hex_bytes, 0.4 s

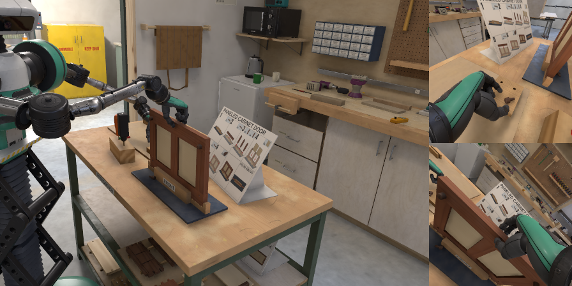R -123 420 1225, 10 99 10, 64 -14 75, 12, tips 21 44 119, 23 73 125, 3 69 124, -10 40 66, -21 39 60. L -260 631 1599, -5 79 -62, -100 -1 7, 20, tips 15 -22 124, 15 -71 125, 6 -44 75, -10 -40 66, -21 -39 59. Base. Camera 700, 2 37 93, 100 -6 0

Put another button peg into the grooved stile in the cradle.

800800800800800800FFF8008008008008008008008008008008008008008008007FB8088598027F2802D638087C07F680782E7F8800800800800800800800800800800800800
